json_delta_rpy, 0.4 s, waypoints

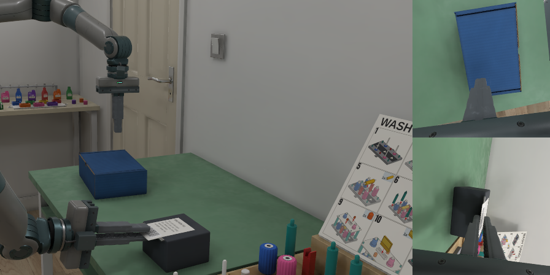R 554 -497 837, 98 12 -17, 17 2 98, 9. L 665 90 931, 0 -1 -100, -100 1 0, 0. Base. Camera 233 -1454 1298, 42 87 -24, 90 -43 4

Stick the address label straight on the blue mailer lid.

{"right": {"position": {"x": 0.0, "y": 0.5, "z": 1.0}, "rotation": {"roll": 0.1, "pitch": 0.0, "yaw": 0.0}, "grip": 0.00}, "left": {"position": {"x": -0.2, "y": -0.1, "z": 0.0}, "grip": 0.02}}
